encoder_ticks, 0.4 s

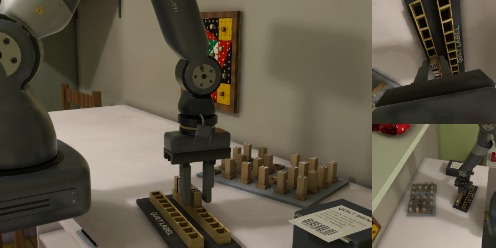R joints 19 43 118 1 20 -99, 355 -98 48, 0 0 -100, -98 19 0, 30. Torso joints 580. Base. Camera -77 -730 351, 53 82 -21, 84 -54 1
2260,2533,3385,2059,2273,927,30,580,0,0,2048

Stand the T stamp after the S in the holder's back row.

2258,2526,3386,2058,2279,929,32,580,0,0,2048
